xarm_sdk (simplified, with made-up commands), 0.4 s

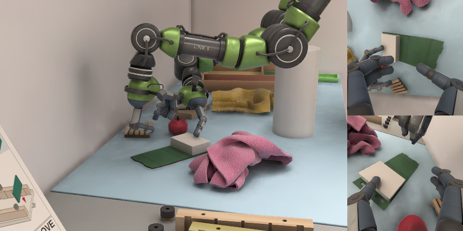R 556 212 67, 30 85 -43, 92 -13 37, 109, tips 0 -63 146, 12 63 147, -12 63 147. L 584 321 95, -32 -33 -89, 62 63 -46, 42, tips 0 30 129, 12 -29 131, -12 -29 130. Base. Camera 372 1554 504, 14 -95 -29, -99 -14 -1
right.set_servo_cartesian([556.5, 212.3, 66.7, 139.5, -55.3, 116.7])
right.set_gripper_position(734)
right.move_thumb(0.0, -63.3, 145.8)
right.move_index(11.5, 62.8, 146.6)
right.move_middle(-11.5, 62.6, 146.7)
left.set_servo_cartesian([584.1, 320.9, 95.0, -152.3, 0.2, 135.5])
left.set_gripper_position(284)
left.move_thumb(0.0, 30.1, 129.4)
left.move_index(11.5, -29.0, 130.7)
left.move_middle(-11.5, -29.1, 130.2)
base.move(0.0, 0.0, 0.0)

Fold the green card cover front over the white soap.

right.set_servo_cartesian([555.8, 212.1, 59.8, 138.3, -53.9, 117.5])
right.set_gripper_position(765)
right.move_thumb(0.0, -68.0, 144.8)
right.move_index(11.5, 63.5, 146.5)
right.move_middle(-11.5, 63.3, 146.5)
left.set_servo_cartesian([601.3, 337.1, 82.1, -152.0, 0.1, 135.4])
left.set_gripper_position(287)
left.move_thumb(0.0, 30.1, 129.6)
left.move_index(11.5, -30.1, 130.6)
left.move_middle(-11.5, -29.3, 130.3)
base.move(0.1, 0.0, 0.0)
